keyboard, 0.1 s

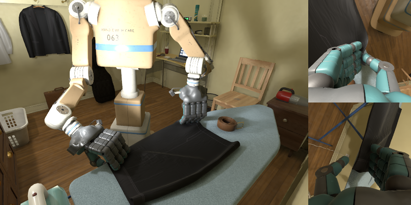R -148 489 462, 76 60 -24, 57 -80 -17, 66, tips 0 -48 180, 43 44 184, 14 44 184, -14 44 184, -43 44 184. L 186 446 706, 1 100 -5, -26 5 97, 0, tips 0 20 180, 43 -4 182, 14 -4 182, -14 -4 182, -43 -4 182. Camera 1359, 1 45 89, 100 -1 0

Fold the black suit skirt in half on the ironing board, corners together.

R> r3 w2 j1 x10 thumb 0 2 0 index 0 -2 0 middle 0 -2 0 ring 0 -2 0 little 0 -2 0 L> a1 w1
